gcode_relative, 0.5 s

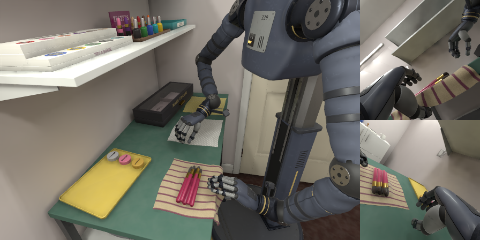R 370 -43 522, 43 26 -87, 74 45 50, 29, tips 15 24 125, 21 69 125, 4 69 125, -13 69 122, -27 71 109. L 312 192 466, 85 -40 -34, -31 15 -94, 69, tips 15 -5 125, 21 -89 126, 4 -90 125, -13 -90 121, -28 -91 109. Base. Camera 476 633 1021, -11 -86 -50, -99 16 -6

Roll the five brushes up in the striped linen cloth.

T1 G91 G1 X0.0 Y0.0 Z0.0 A0.0 B0.0 C0.0 S29.8
T2 G91 G1 X-2.6 Y2.0 Z7.8 A0.0 B0.0 C0.0 S69.1
